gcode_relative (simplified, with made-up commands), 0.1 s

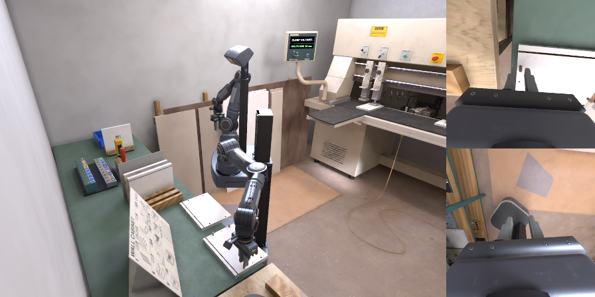R 150 -418 156, 0 0 -100, -71 -71 0, 34. L -11 815 59, -1 0 -100, 60 -80 0, 16. Base. Camera 43 1611 946, 3 -90 -43, -100 -3 -1

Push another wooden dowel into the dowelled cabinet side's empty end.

T2 G91 G1 X0.0 Y0.0 Z0.0 A0.0 B0.0 C0.0 S0.3
